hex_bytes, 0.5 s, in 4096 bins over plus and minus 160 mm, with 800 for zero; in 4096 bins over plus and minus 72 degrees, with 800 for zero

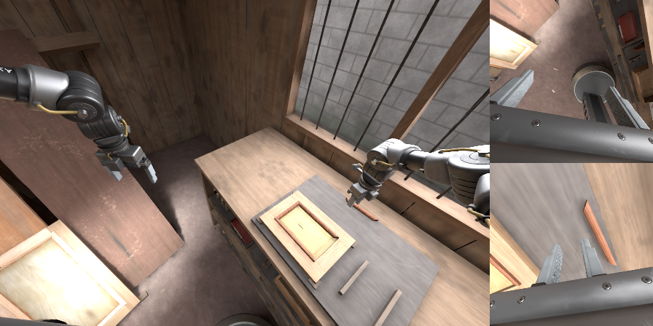R 464 673 439, -1 100 0, 93 1 38, 30. L -356 458 393, 0 100 0, 100 0 -8, 110. Base. Camera 758, 0 70 71, 100 0 0

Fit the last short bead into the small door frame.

70FA037F87FC8056A8BA7800800800800800800000800800800
